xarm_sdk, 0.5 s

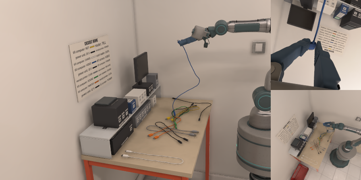R 515 73 1352, 93 10 -34, -11 99 0, 18. Base. Camera 8 1621 1594, 46 -83 -31, -88 -46 -8
arm.set_servo_cartesian([515.1, 73.4, 1351.7, -179.7, 69.9, -173.3])
arm.set_gripper_position(173)
base.move(0.0, 0.0, 0.0)

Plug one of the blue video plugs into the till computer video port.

arm.set_servo_cartesian([456.9, 88.2, 1518.0, -179.9, 69.9, -173.4])
arm.set_gripper_position(3)
